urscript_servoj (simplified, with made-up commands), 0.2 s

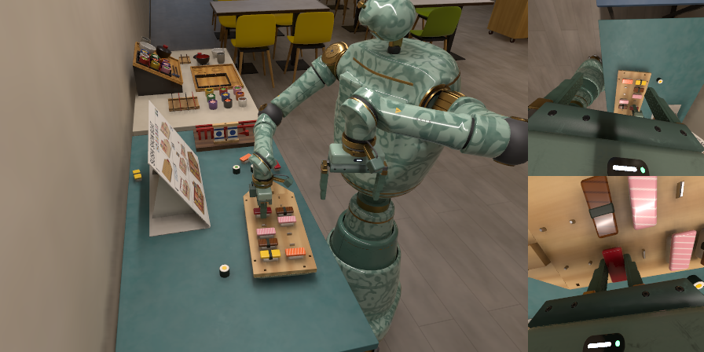R joints 54 18 -71 85 88 -111 118, 450 -77 840, -1 0 -100, 37 93 -1, 28. L joints 124 58 -106 105 147 -117 145, 439 305 1170, -1 0 -100, 86 -50 0, 110. Torso joints 379. Base. Camera 966 827 1713, -41 -71 -57, -87 49 1
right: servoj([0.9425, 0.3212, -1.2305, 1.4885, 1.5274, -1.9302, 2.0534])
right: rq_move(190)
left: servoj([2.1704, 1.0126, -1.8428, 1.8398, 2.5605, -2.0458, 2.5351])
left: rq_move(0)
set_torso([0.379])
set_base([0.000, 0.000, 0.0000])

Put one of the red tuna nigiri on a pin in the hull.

right: servoj([0.9342, 0.3162, -1.2306, 1.4738, 1.5102, -1.9146, 2.0373])
right: rq_move(204)
set_base([0.000, 0.000, 0.0002])
